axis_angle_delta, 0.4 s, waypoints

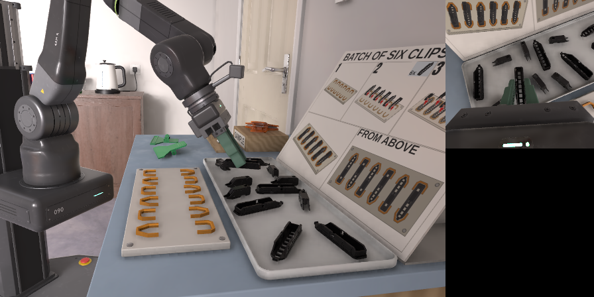R 636 -5 44, 54 19 -82, 34 -94 0, 18. Camera 867 -558 214, -42 87 -24, 89 44 4

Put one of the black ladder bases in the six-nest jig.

position: -5.2 -5.9 1.5; rotation: 0.00 0.03 1.00 10.4; gripper: 0.0
